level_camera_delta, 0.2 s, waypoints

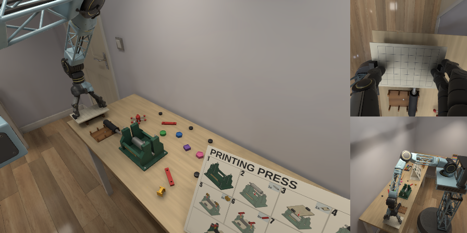R -558 553 932, 0 100 0, 69 0 73, 122, tips 0 -74 181, 30 91 178, 0 71 185, -30 90 178. Base. Camera 640, -2 56 83, 100 3 0

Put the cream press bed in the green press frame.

R528458479500500500530t500467486i500498501m500545476r500500500 B500500500
